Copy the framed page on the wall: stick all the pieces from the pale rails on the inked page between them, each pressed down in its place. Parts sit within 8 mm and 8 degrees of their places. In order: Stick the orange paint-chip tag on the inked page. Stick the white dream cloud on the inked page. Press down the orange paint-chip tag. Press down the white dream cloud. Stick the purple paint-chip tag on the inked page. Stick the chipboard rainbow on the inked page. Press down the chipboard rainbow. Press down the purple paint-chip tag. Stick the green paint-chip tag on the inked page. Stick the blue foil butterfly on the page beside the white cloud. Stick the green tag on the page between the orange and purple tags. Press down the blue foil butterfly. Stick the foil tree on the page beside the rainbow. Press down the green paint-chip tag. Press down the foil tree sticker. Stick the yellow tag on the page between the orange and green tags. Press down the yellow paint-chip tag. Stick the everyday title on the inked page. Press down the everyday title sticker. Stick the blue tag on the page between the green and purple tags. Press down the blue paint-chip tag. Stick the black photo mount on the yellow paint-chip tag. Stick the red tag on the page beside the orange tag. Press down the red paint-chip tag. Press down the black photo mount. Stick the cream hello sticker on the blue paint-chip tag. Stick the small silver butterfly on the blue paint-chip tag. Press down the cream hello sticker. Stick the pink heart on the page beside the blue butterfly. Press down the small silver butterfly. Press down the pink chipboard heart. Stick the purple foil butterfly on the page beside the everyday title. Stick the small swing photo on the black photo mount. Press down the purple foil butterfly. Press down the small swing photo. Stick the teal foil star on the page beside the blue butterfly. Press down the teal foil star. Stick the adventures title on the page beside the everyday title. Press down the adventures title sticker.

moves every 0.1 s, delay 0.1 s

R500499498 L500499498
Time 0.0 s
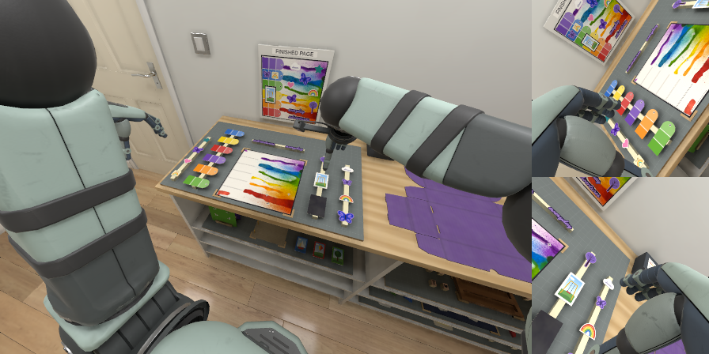C547 R540586346500600500546500589080t513490603i518589604m503590605r489590602e551527260 L425570339499600500453500412081t513510603i518411604m503410605r489410602e457507280 E528546

B502503501
B508510505
R500500500 L500500500 B516519509
B523529513
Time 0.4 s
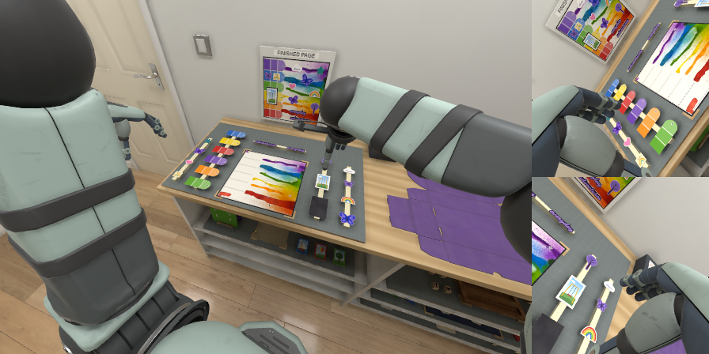C547 R540585347500600500546500589080t513490603i518589604m503590605r489590602e551528261 L425569340499600501453500412081t513510603i518411604m503411605r489410602e457507281 E528546

B529537517
B534543520
B538548522
B539549522
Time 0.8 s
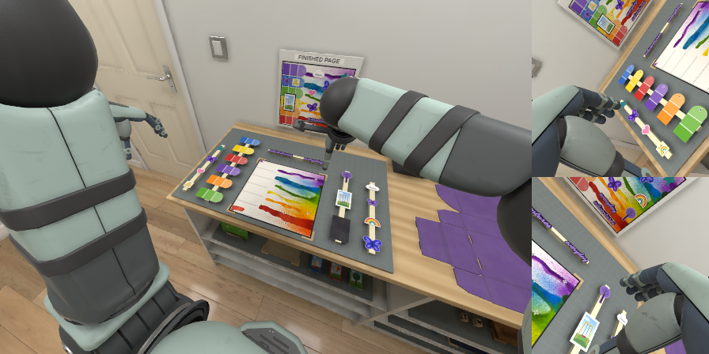C547 R540586347500600500546500589080t513490603i518589604m503590605r489590602e552528257 L425570340499600500453500412081t513510603i518411604m503410605r489410602e459507278 E528546

B539550522
B537548522
B534544520
B529537517
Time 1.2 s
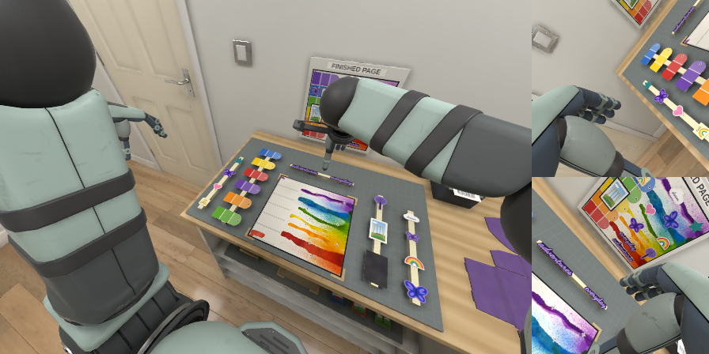C547 R540586346501600500546500589080t513490603i518589604m503590605r489590602e553527256 L425570339499600500453500412081t513510603i518411604m503410605r489410602e459507277 E528546

B523529514
B517521510
B510512505
hold
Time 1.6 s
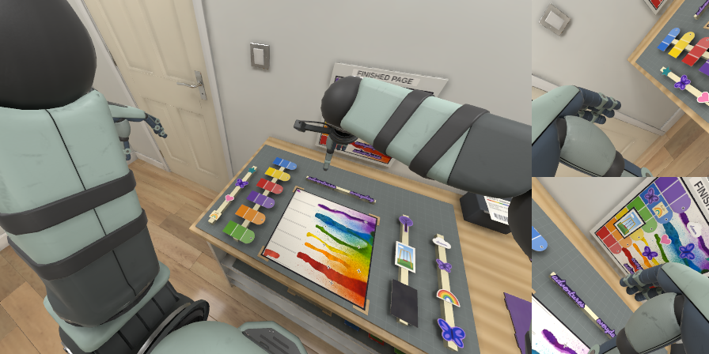C547 R541586345501600500546500589080t513490603i518589604m503590605r489590602e553527258 L426570338499600500453500412081t513510603i518411604m503410605r489410602e459507277 E528546

hold
hold
hold
hold
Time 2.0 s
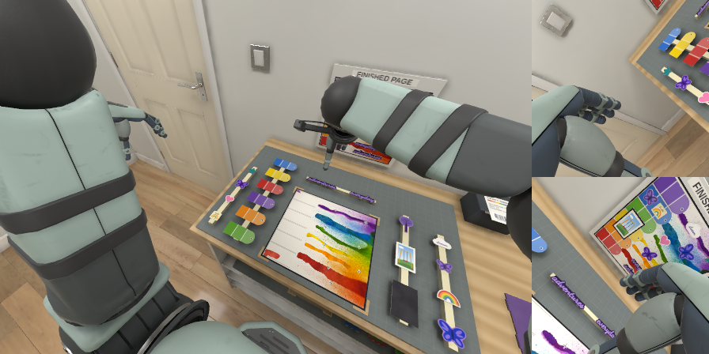C547 R541585346500600500547500589080t513490603i518589604m503590605r489590602e551527261 L425570339499600500453500412081t513510603i518411604m503411605r489410602e457507280 E528546

R499500501 L499500501
R501495499e500497501 L501495499e500496501
R502487497e500489500 L502487497e501489501
R501480496e499483500 L501479496e500482501
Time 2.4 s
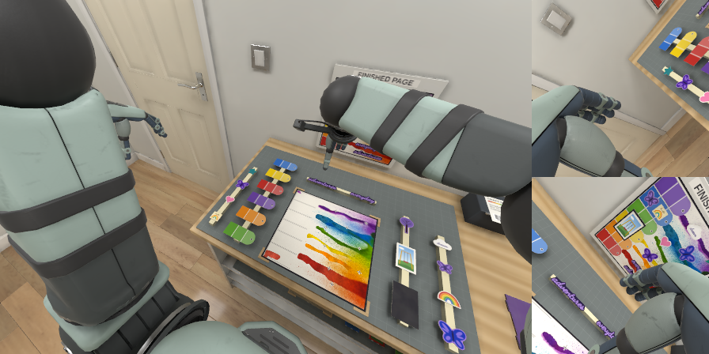C547 R541585346501600500546500589080t513490603i518589604m503590605r489590602e551528260 L425570339499600500453500412081t513510603i518411604m503410605r489410602e457508279 E528546

R500475497e498480501 L500474497e499479499
R500474499e497480501 L500474499e499479499
R500476499e498481501 L500477500e499480501
R500479499e499481501 L500480499e500480501
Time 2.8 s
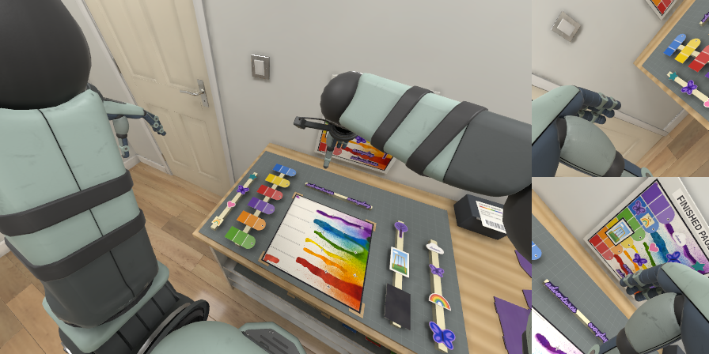C547 R541584346501600500546500589080t513490603i518589604m503590605r489590602e551528260 L425568339499600500453500412081t513510603i518411604m503410605r489410602e457508279 E528546

R501481498e500481501 L501480498e500480502
R501481498e500481501 L501480498e500481502
R501484498e501483502 L501484498e501481504
R500491498e501489503 L500492498e501488504
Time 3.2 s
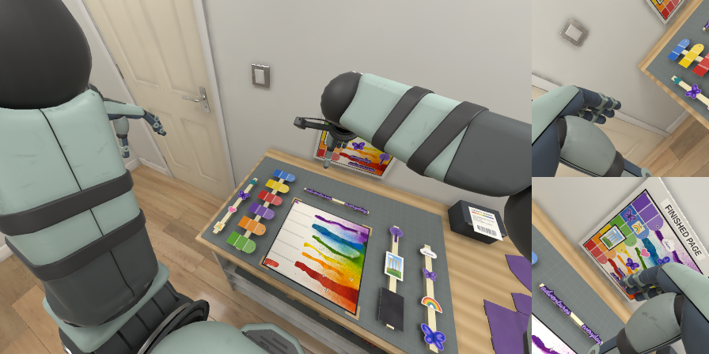C547 R541584346501600500546500589080t513490603i518589604m503590605r489590602e551528260 L425569339499600500453500412081t513510603i518411604m503410605r489410602e457508279 E528546

hold
hold
hold
L501498498
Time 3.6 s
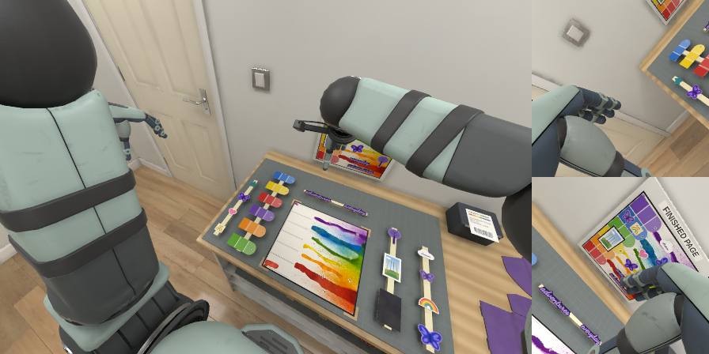C547 R540586346500600500546500589080t513490603i518589604m503590605r489590602e551527260 L425570339499600500453500411081t513510603i518411604m503411605r489410602e457507280 E528546

E499500
E486502
E459505
E428508
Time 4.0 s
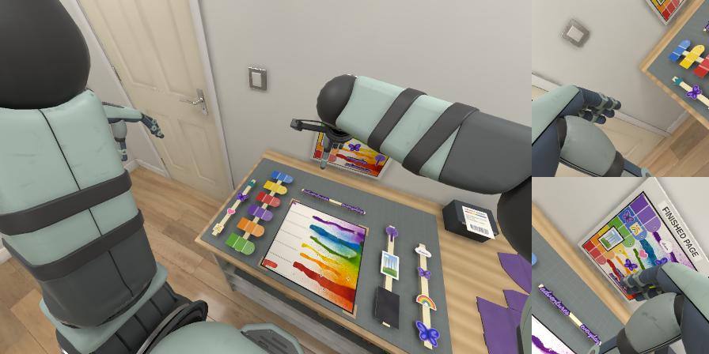C547 R537585347501600500544500590080t513490603i518589604m503590605r489590602e550527262 L422570337499600500456500410081t513510603i518411604m503410605r489410602e456507279 E526547

E408511
E409511
E430508
hold
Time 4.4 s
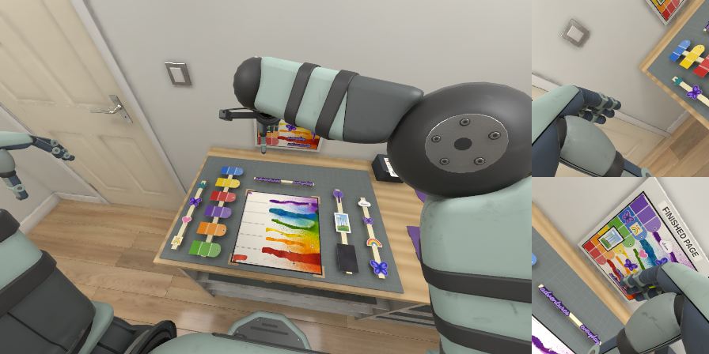C550 R487584354501600500505500600080t513490603i518589604m503590605r489590602e532526280 L385569299499600500494500400081t513510603i518411604m503411605r489410602e439506259 E503549

hold
hold
hold
hold
hold
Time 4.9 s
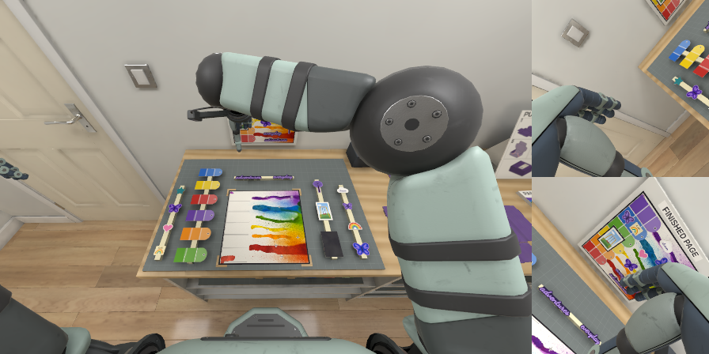C550 R479584353501600500499500600080t513490603i518589604m503590605r489590602e529526282 L381569292499600500501500400081t513510603i518411604m503410605r489410602e437506255 E500550

hold
Lm500501500
Li498500500m500513500r500507501
Li497500500m500540488r500532497
Li496500500m501546471r501553476
Li497500500m502534461r502546460
Lm502515470r501522459
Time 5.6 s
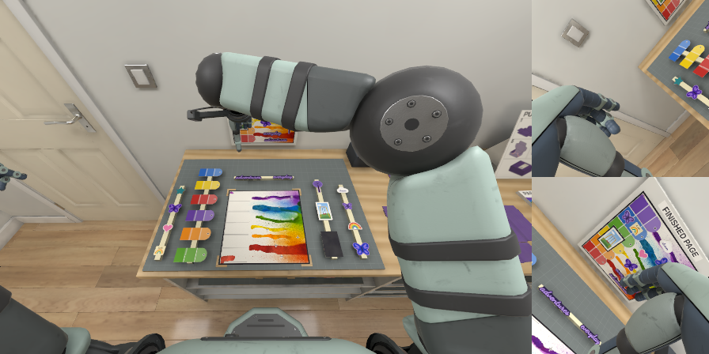C550 R479584353501600500499500600080t513490603i518589604m503590605r489590602e529526282 L381569292499600500501500400068t513510603i515411604m504449593r490444597e437506255 E500550

hold
Lm500501495r501499491
Lr500500497
Rm500499500 Lm500500499
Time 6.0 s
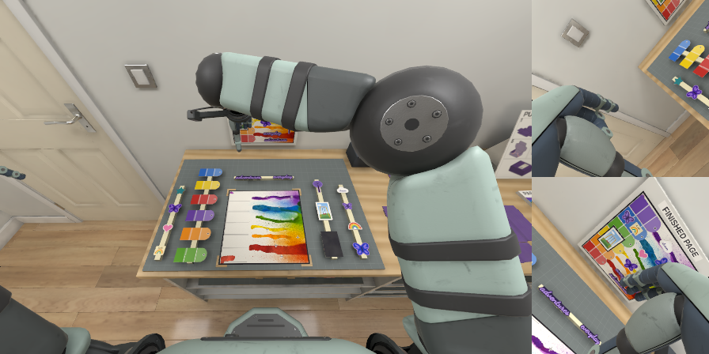C550 R479584353501600500499500600080t513490603i518589604m503590605r489590602e529526282 L381569292499600500501500400061t513511603i513411604m505463563r491466557e437506255 E500550

Ri498500500m500487500r500493501 Lr500500499
Ri497500500m500460488r500468497
Ri496500500m501454471r501447475
Ri497500500m502465461r502456458
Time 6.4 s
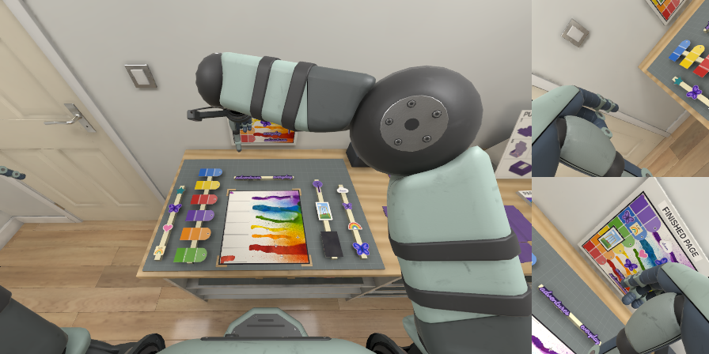C550 R479584353501600500499500600072t513490603i515589604m503561600r490567602e529526282 L381569292499600500501500400061t513511603i513411604m505463562r492466555e437506255 E500550

Rm502485470r501478462
hold
Rm500499495r501499494
Rm500500498r501500495
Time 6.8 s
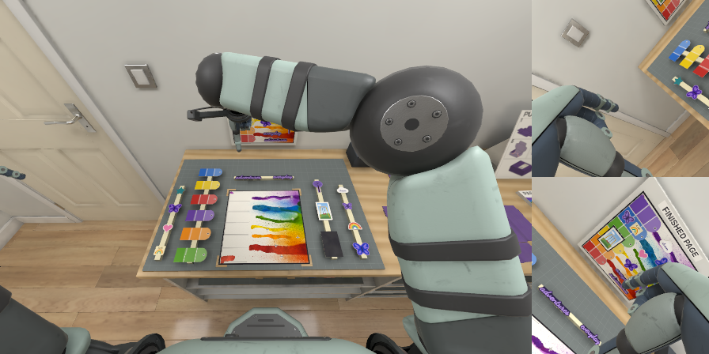C550 R479584353501600500499500600060t513489603i513589604m505537564r491533560e529526282 L381569292499600500501500400061t513511603i513411604m505463562r492466555e437506255 E500550

R507503497t500503501i500497501 L503505502t500497501i500503501e501500501
R518509495t500507501i500494501 L507516507t500493501i500506501e502500502
R530516494t500509499i499491498 L511526513t500491499i500509498
R540521492t500510494i500490493 L514534518t500490494i500510493
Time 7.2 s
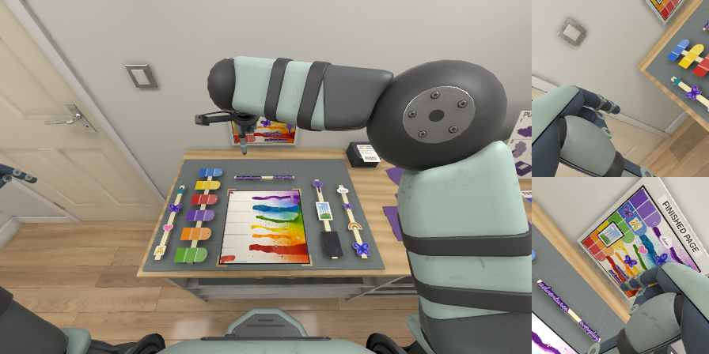C550 R484587352501600500499500600053t513494604i513584605m505537562r492534556e534525283 L383574295500600500500500400053t513506604i513416605m505463562r492466555e438506256 E500550

R544524491t500510489i500490489 L516540521t500490489i500510489
R544525491t500509488i500495493 L515543521t500491488i499505493
R543525490t500504494i500496494 L514542520t500496494i500504494
R543524489t500502498i500500499 L514542519t500498498i500501500
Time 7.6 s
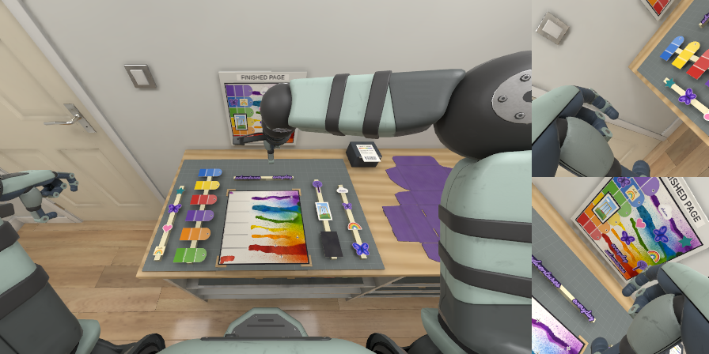C551 R502598349500600500499500600034t513507593i513572595m505537562r492534556e550524285 L388592304499600499500499400035t513493593i513428595m505463562r492466555e438510266 E500550

R544524489t500504500i500496499m500500499r500500499 L514542519t500496500i500504499m500500499r500500499
R544524490t500501498i500499498m500499500r499500500 L515541520t500499498i500501498m499500500r501500500e498523530
R544525491t500502499i500497499m500500499 L515541521t500497499i500502499m500500499r500500499e500526530
R543525491t500506499i501494499m500500498r500500498 L515541521t500494499i501505499m500500498r500500498e500526528
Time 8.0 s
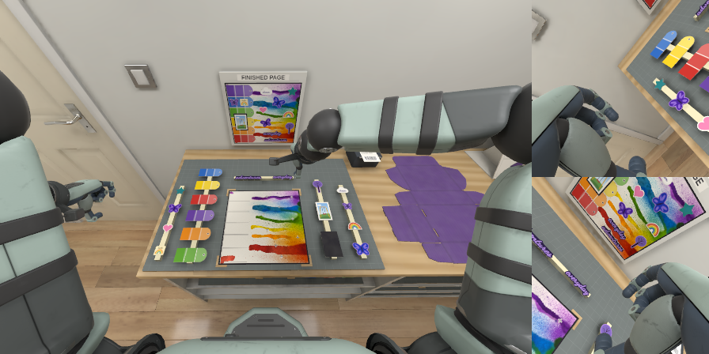C550 R521608345500600500499500600030t513510592i513569593m505536562r492533555e568527285 L394611314499600500500500400031t513490592i513431593m505463562r492466555e437519278 E500550

R543524490t500499499i500501499m500500501r500501500 L514541520t500501499i500499498m500500501r500500501e500527526
R544524490m500500501 L514541520501499499500i500498498m500500501r500500501e501529526
R543524490r500500501 L514541520i499497499
R543524490e539523488 L514541520
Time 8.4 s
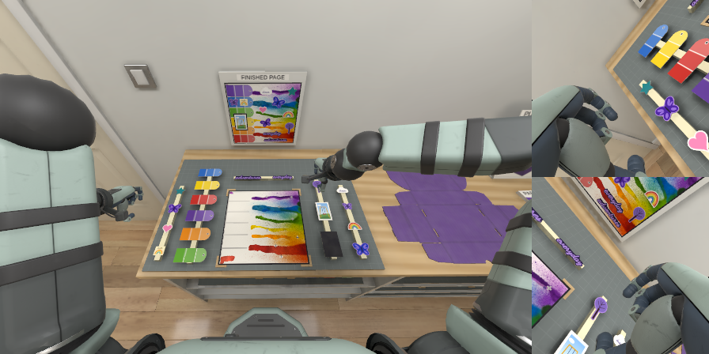C551 R540620341500600500499500600030t513510591i513569592m505536562r491534555e584533282 L400629323500600500501500400030t513490591i513431591m505463562r492466555e437530290 E500550

R543525490 L512536518
R543524491 L509526513
R543524490 L505515507
R542524489 L502506501
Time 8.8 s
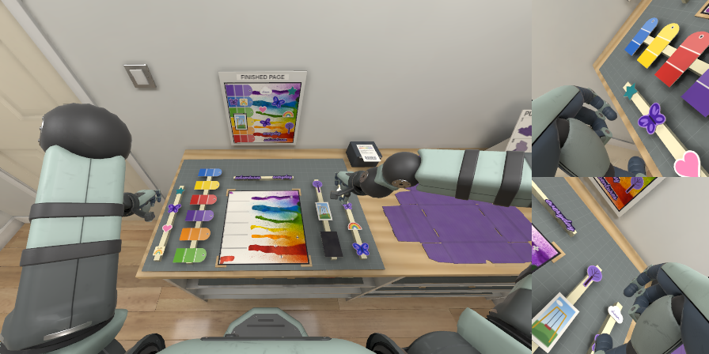C551 R559630337500600500499500600031t513509591i513570591m505536562r492534555e600543275 L404643330500600500501500400031t513491591i513431591m505463562r492466555e438542297 E500550

R542524489
R543524491
R538521492
R527515494
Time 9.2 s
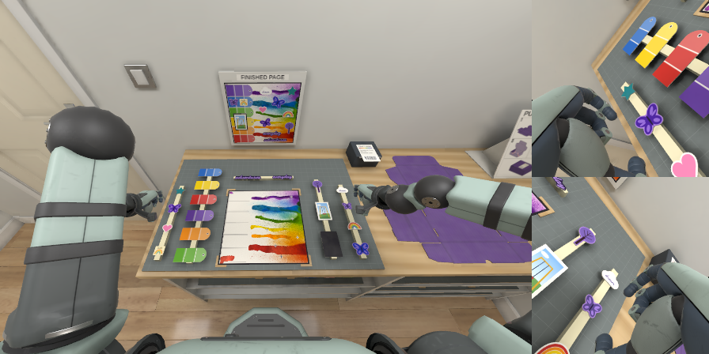C550 R577641334500600500499500600031t513509591i513570591m505536562r492534555e614554264 L404644331500600500501500400031t513491591i513431591m505463562r492466555e438543298 E500550

R515508496500500500500
R505503498
hold
R499499499
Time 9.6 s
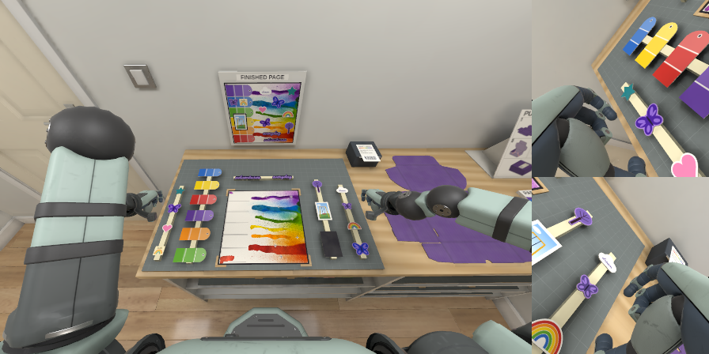C551 R583645333500600500499500600031t513509591i513570591m505536562r492534555e617559258 L404644331500600500501500400031t513491591i513431591m505463562r492466555e438543298 E500550

hold
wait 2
R499498498 L499499498
R499497497
hold
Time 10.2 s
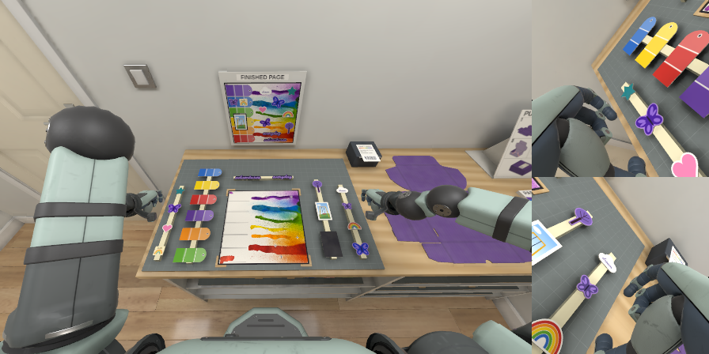C551 R583645332500600500499500600031t513509591i513570591m505536562r492534555e617559258 L404644331500600500501500400031t513491591i513431591m505463562r492466555e438543298 E500550

hold
hold
R499503507t500502500i500498500 L506503496
R497507517t500505500i500495500 L514508493
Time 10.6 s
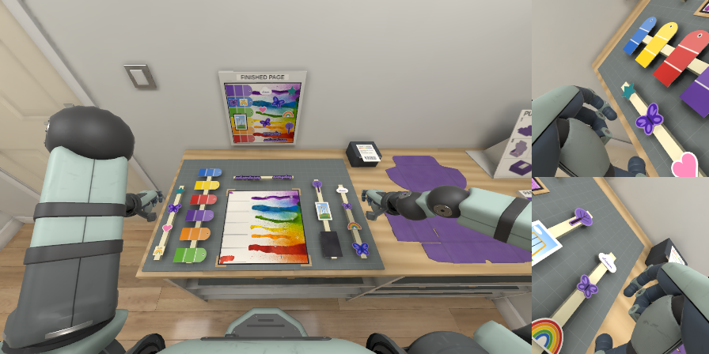C550 R583645333500600500499500600031t513509591i513570591m505536562r492534555e618559258 L405644331500600500501500400031t513491591i513431591m505463562r492466555e438543298 E500550

R495513527e483499534 L523514490
R494517536t500505500i500495500e479504539 L529519487
R493518539t500502499i500498499 L532521485
R493517539t501504499i501496499m500500498r500500498 L533520485
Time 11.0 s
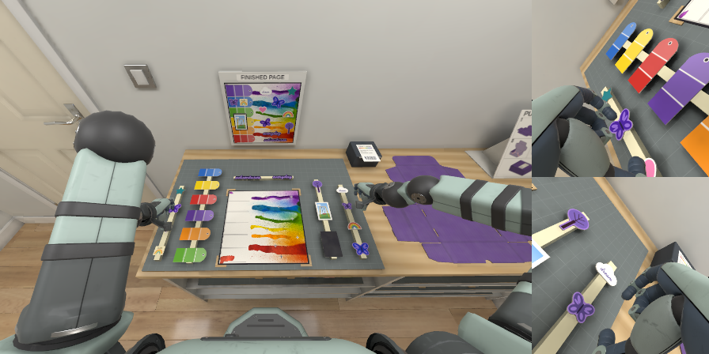C551 R581651346500600500499500600023t513515591i513564592m505536562r492534555e611559270 L416651326500600500501500400031t513491591i513431591m505463562r492466555e444546299 E500550

R493517539t501500500i500499500m500500501r500500501 L533519484
R493517537t500499500i500499500m500500501r500500501 L531519484e518509502
R494514530t500503499i501495499m500500499r500500499 L525516487e507504501
R495508520t499500500i500500501m500501500r501500500 L516510492500500500500e500499500
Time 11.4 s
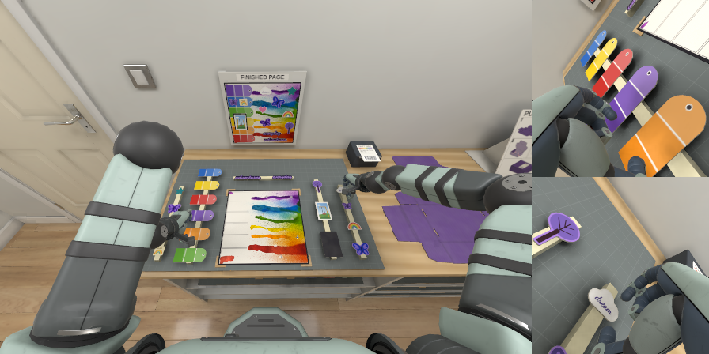C551 R578659363500600499499501600021t514516590i514562591m505536562r492534556e599564286 L430660320500600500501500400031t513491591i513431591m505463562r492466555e453551300 E500550

R497503509t500500501i500501501m500500501r500500501 L508504495e499498499
Rt500499501m500500501r500500501
hold
hold
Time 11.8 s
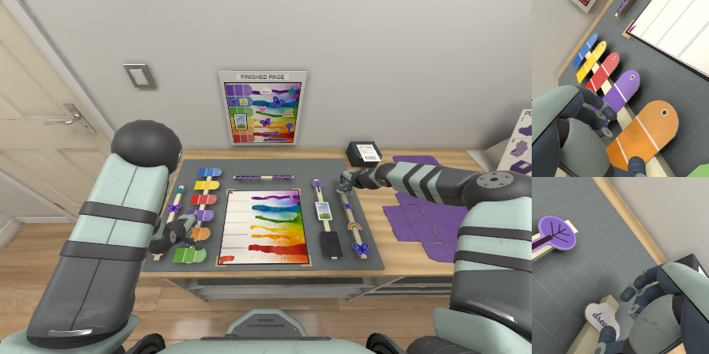C551 R577661367500600500499500600020t513516591i514562592m505537563r492534556e595567290 L433662318500600500501500400031t513491591i513431591m505463562r492466555e453550300 E500550

hold
hold
L498501499
L498501499
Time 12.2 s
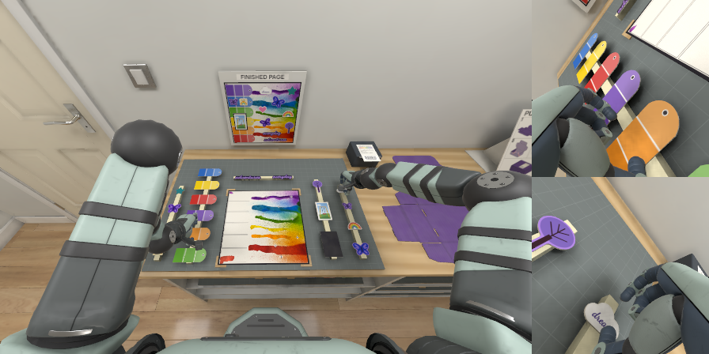C551 R577661367500600500499500600020t513516591i514562592m505537563r492534556e595567290 L433662318500600500501500400031t513491591i513431591m505463562r492466555e453550300 E500550

hold
hold
R499505499 L499505499
R499511498 L500510499
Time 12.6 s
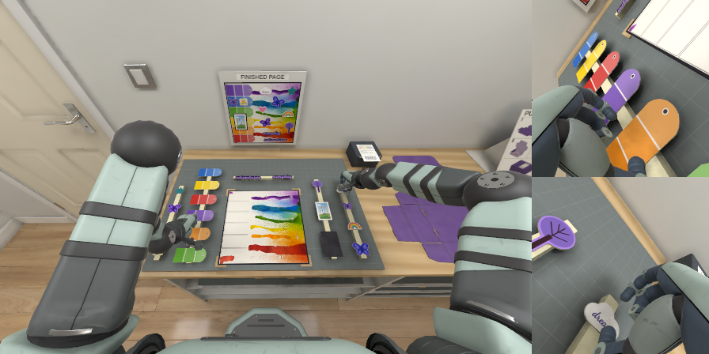C551 R577662367500600500499500600020t513516591i514562592m505537563r492534556e595568290 L433663319500600500501500400031t513491591i513431591m505463562r492466555e452551301 E500550

R499512498 L500512499
R499509499 L499510499
R499505499 L499505499
hold
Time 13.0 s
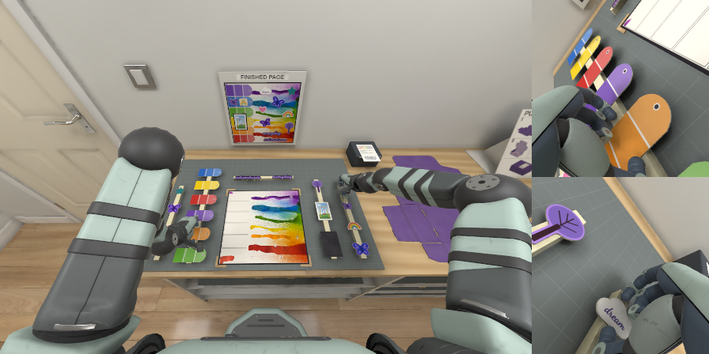C551 R577666367499600500499500600020t513516591i514562591m505537563r492534556e594570291 L433666319500600500501500400031t513491591i513431591m505463562r492466555e452554302 E500550

hold
L499504499t499501500
Rt501502500i500499501 Lt500498500i500502500
Rt501506500i500495501 L500503498t500495500i500505500
R499501499t501509500i501492501 L500502497
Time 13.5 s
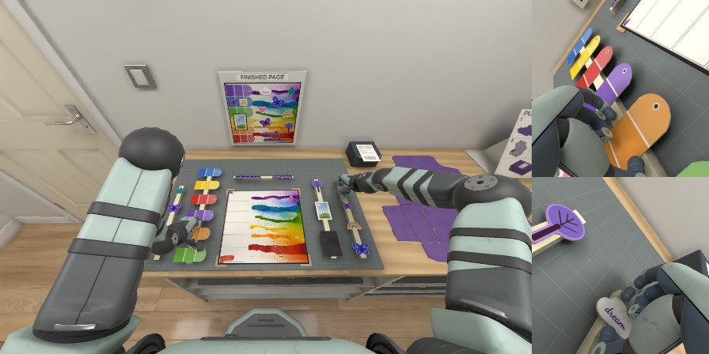C550 R577666368499600501499499600019t514517591i514562591m505537563r492534556e593571292 L433666319500600500501500400030t513490591i513431591m505463562r492466555e452554302 E500550

Rt500504500i500495500 Lt501494500i501505501
Rt499497500i500499500 L500502499i500500501
Rt500501498i501496498m500500499r500500499 Lt501498500
Rt500502498m500500497r500500498 Lt500497499i500504499
Ri501495499r500500497 Lt500493499i501508498m500500497r500500498
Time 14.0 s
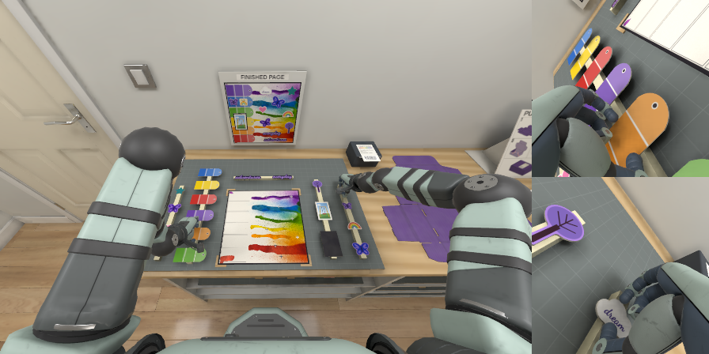C550 R577666368499600501499499600015t514520591i514559591m505537562r492534556e594571292 L433666319500600501501501400026t513487591i513434591m505463562r492466555e452554302 E500550

R499500497t500503499m500500497 L500501498t501490498i502511497
R499496498r500500498 L500497498r500500497
R497492497 L501493498m500500497
R490488497m500500499r500501499 L507489498r500500498e503487496
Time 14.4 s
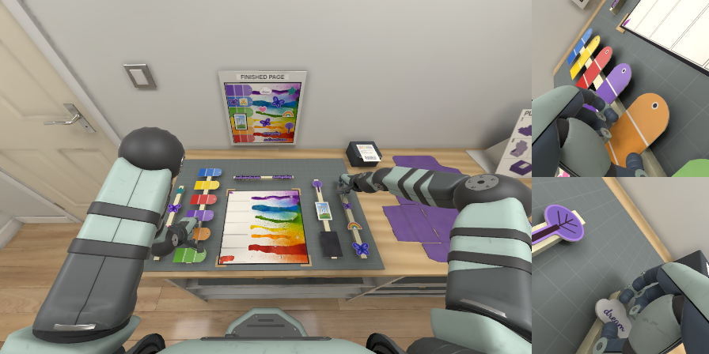C551 R577665367500600500499500600014t514520590i514558592m505537559r492534553e594570291 L433666318500600500501500400026t513487591i514434591m505463559r492466553e452554301 E500550

R481487497t501505499i501493498m500500499r500501499 L515488496e504482493
R465491497 L527492494m500500497r500500498e509482492
R451495497t500507498i501492497m500500498r500500498 L539496493e515484491
R446497497 L544498494r500500498e518490492
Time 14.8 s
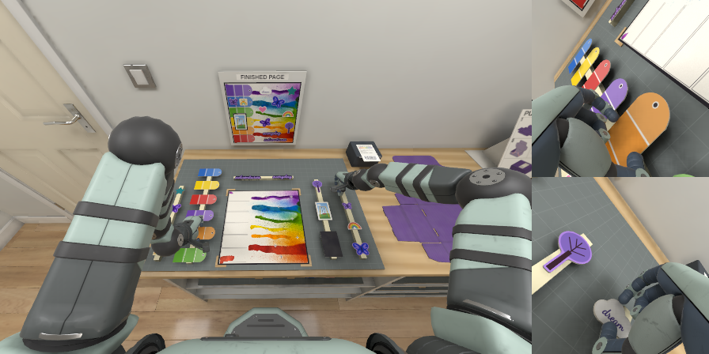C551 R568661366500600500499500600014t514520591i515557592m505537558r492535551e591567292 L440662317500600500501500400026t514487591i514434591m505463556r492466551e454547299 E500550

R446499496t500509497i501491496m500500498r500501498 L544501493m500500498r500500498e518497495
R445499495 L543504493500500501500e516506499
R444499495t501510496i502489495m500501498r500501498 L542508493e513513503
R446500495 L532509495500500500500m500499499r500499499e507516505
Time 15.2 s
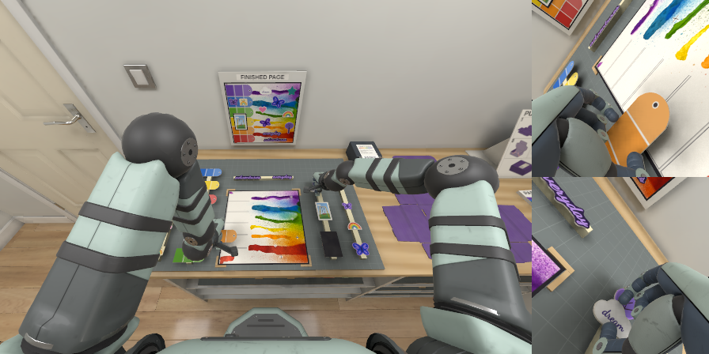C551 R544661365500600500499500600014t514520591i514557592m505537556r492536549e579566299 L460663314500600500501500400026t514487591i514434591m505463554r492466549e462546296 E500550

R445499496 L521507496e502514505
R445499496 L510504497e500508503
R445500495
R445503495 Lr500499499
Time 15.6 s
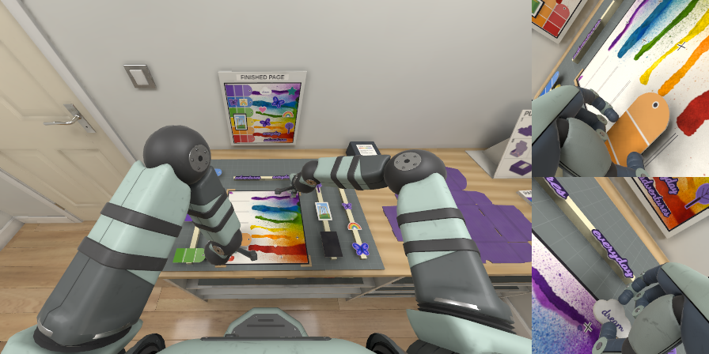C551 R518661363500600500499500600015t514520591i514557592m505538554r492536548e558569305 L471666313500600500501500400026t514487591i514434591m505462553r492465548e464551298 E500550

R449508496t501511496m500500499r500500499
R460509496e466518500
R473508497
R488505498
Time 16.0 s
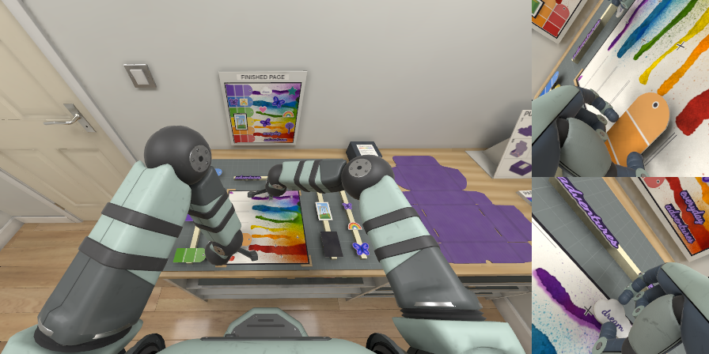C551 R500664361500600500499500600015t514520591i514557592m505538553r492536547e546574305 L471666313500600500501500400026t514487591i514434591m505462553r492464547e465551298 E500550

hold
R501499499
hold
hold
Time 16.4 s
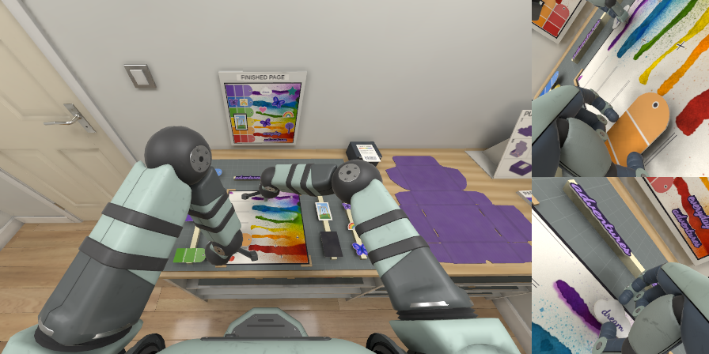C551 R496666361500600500499500600015t514520591i514557592m505538553r492536547e542576305 L471666313500600500501500400026t514487591i514434591m505462553r492464547e465551298 E500550

hold
hold
R501499500 L501499499
hold
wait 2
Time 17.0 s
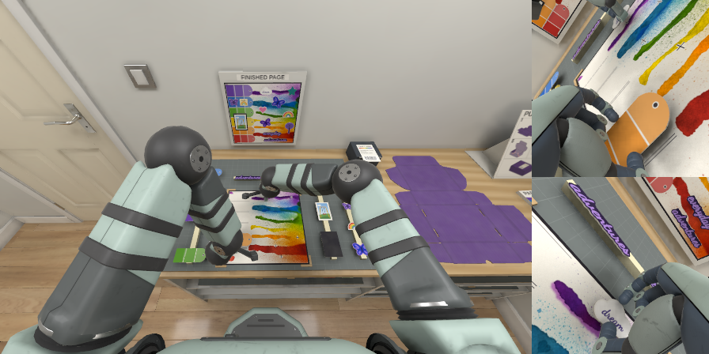C551 R496665362500600500499500600015t514520591i514557592m505538553r492536547e542575305 L471666313500600500501500400026t514487591i514434591m505462553r492464547e465551298 E500550

R501505498500504500500 L500505498e495507504
R502510497500506500500 L500510498e492513507
R501510497500504500500 L500511499e491514507
R501507499t500509497i501491497 L499508500t499492498i501508498e492511505
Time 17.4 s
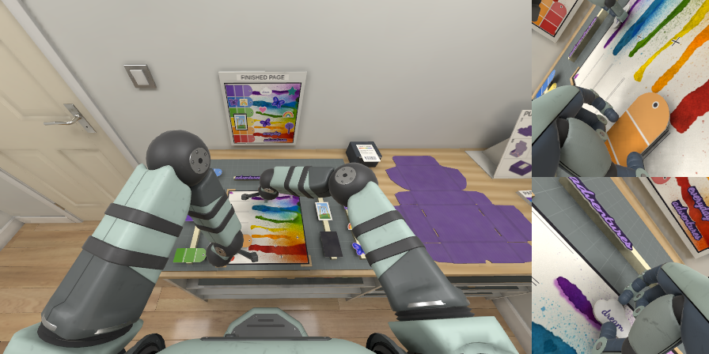C551 R497668361499600500505500600015t514520591i514557592m505538553r492536547e541578305 L471669313500600500501500400026t514487591i514434591m505462553r492464547e463554299 E500550

R501503499t500503499i501497499 Lt500497499i500503499e493505503
Rt500499500i500501500 L501499499t500501500i500499500
L501499499t499501500
R501500499t500498500i500501500 L500498499t500502500i500499500
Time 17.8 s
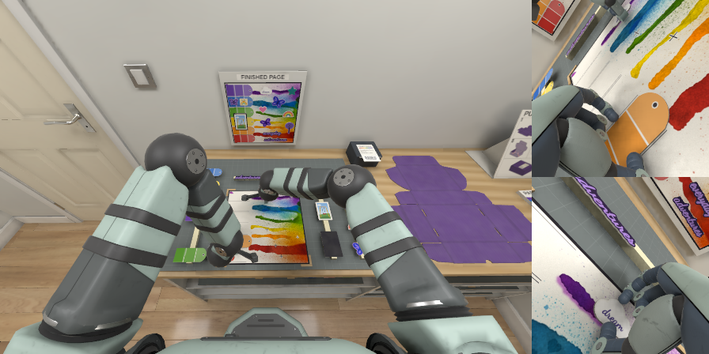C551 R497669361499600500505500600016t514519591i514558592m505538553r492536547e541579305 L471670313500600500501500400027t513487591i514434591m505462553r492464547e461556301 E500550

R500496498497500500500i500502500 L500495497498500500500t500504501i500496500m500501503r500501503
R500492496495501500500t499496500i499504500 L501492494496500500500i499496501m500501506r500502505
R498491489494500500500t499498500i499504500m500499502r500499502 L501493485495500500500m500502506r500502505
R497495484493500500500m500499505r500499504 L501496478496500500500m500500505r500501505
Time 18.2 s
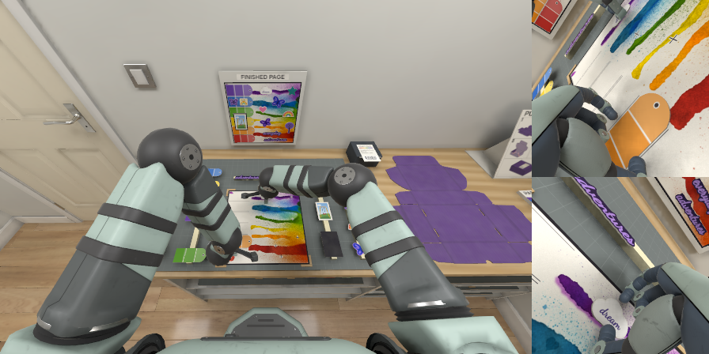C551 R497667360499600495506505600020t514516591i514560592m505538553r492536547e541578305 L471668311500600496501496400032t513491592i513430592m505463557r492466550e460554300 E500550

R499502488t500501500i500501500m500499506r500498506 L502502484498500500500m500500504r500500504e500505502
R500507495m500500505r500499505 L502508494499500500500t499501500e492512506
R500508499m500500504r500499504 L500508499e490511506
Rm500500503r500500503 Le493506503
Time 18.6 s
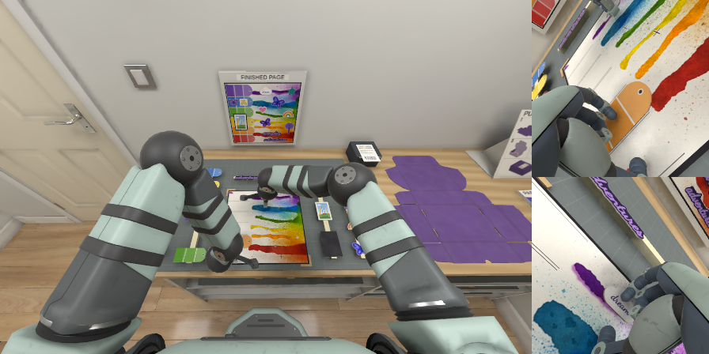C551 R496669356499599490506510599019t514517591i514561591m505537560r492534553e540578305 L471669306500600493501493400032t513492592i513430591m505464562r492466555e460555301 E500550

R499497498502500500500 L500496498502500500500
R500489497505499500500 L499490499503500500500t500499499
R507484496i500501501 L495486503
R516484492502500500500 L489485508502500500500i500501499
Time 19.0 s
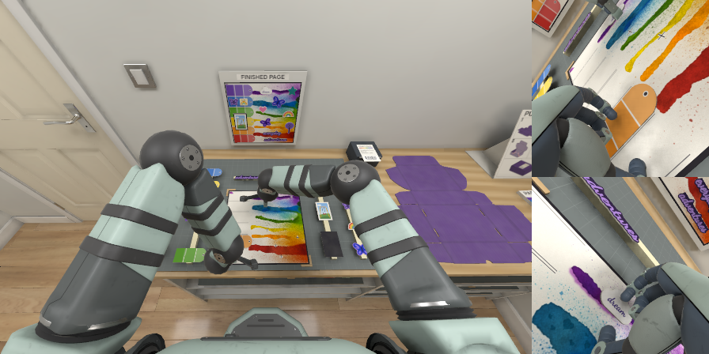C551 R497666356500600494505506600020t514517591i514562592m505536562r492534555e542576305 L471667306500600496500496400033t513492591i513429592m505464562r492466555e460555300 E500550

R529486487501499500500 L478486516m500500501
R541489483 L470488523
R546494482501499500500e547489496 L466493528501500500500
R547498481e547494493 L465497528
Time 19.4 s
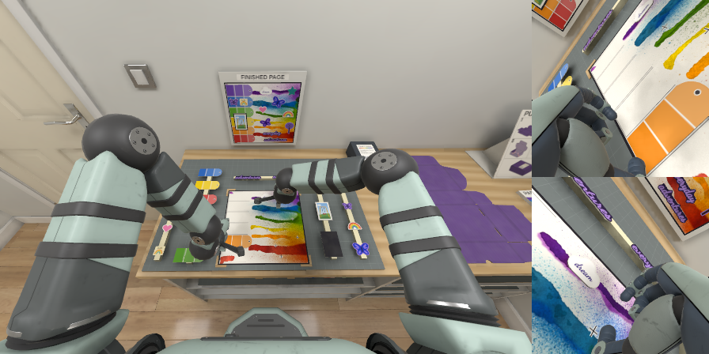C551 R511661350500600496504504600020t514517591i514562592m505537562r492534555e555568305 L461661315500600497501497400032t513491591i513431591m505464563r492466555e445547300 E500550

R548499480 L464499529501500500500
R548499480500499500500 L464499529501500500500
R547500480501499500500 L464500528
R548500481501499500500 L466500527501500500500
